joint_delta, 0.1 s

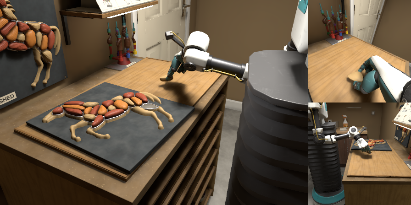R joints -4 11 106 -24 -72 95, 439 -371 60, 48 9 -87, 17 -99 0, 18, tips 15 24 124, 15 69 126, 7 45 63, -10 42 56, -22 41 51. Torso joints 443. Base. Camera 173 591 471, 29 -83 -47, -95 -32 -1

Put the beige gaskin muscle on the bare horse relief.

R584474452481370384484t501511498i501489498m500500500r500501499l500501499
